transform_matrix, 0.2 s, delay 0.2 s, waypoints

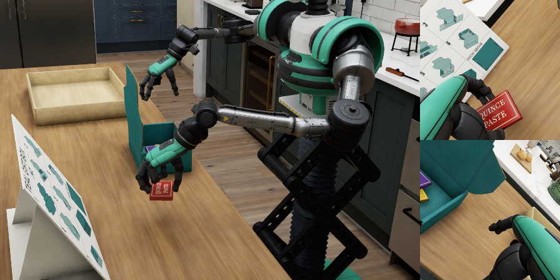R 460 -256 982, 0 -1 -100, 99 16 0, 96, tips 15 -12 123, 23 103 125, 6 106 125, -10 40 66, -21 39 60. L 592 340 945, 0 0 -100, -96 27 0, 49, tips 15 -15 124, 23 -79 125, 6 -79 125, -10 -42 56, -22 -41 51. Base. Camera 844 1466 1552, -29 -88 -39, -95 30 2
right matrix: -0.160 0.987 0.002 0.460 0.987 0.160 -0.009 -0.256 -0.009 0.001 -1.000 0.982; gripper: 0.096; thumb: 0.015 -0.012 0.123; index: 0.023 0.103 0.125; middle: 0.006 0.106 0.125; ring: -0.010 0.040 0.066; little: -0.021 0.039 0.060
left matrix: -0.274 -0.962 -0.001 0.592 -0.962 0.274 0.002 0.340 -0.001 0.001 -1.000 0.945; gripper: 0.049; thumb: 0.015 -0.015 0.124; index: 0.023 -0.079 0.125; middle: 0.006 -0.079 0.125; ring: -0.010 -0.042 0.056; little: -0.022 -0.041 0.051
base: 0.000 0.000 0.000

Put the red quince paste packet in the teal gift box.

right matrix: -0.156 0.988 0.004 0.459 0.988 0.156 -0.007 -0.256 -0.008 0.003 -1.000 0.982; index: 0.023 0.105 0.125; ring: -0.010 0.040 0.065
left matrix: -0.278 -0.961 -0.003 0.578 -0.961 0.278 0.004 0.305 -0.003 0.004 -1.000 0.951; gripper: 0.034; thumb: 0.018 -0.050 0.115; index: 0.023 -0.060 0.122; middle: 0.005 -0.061 0.120; ring: -0.010 -0.042 0.057; little: -0.021 -0.040 0.052
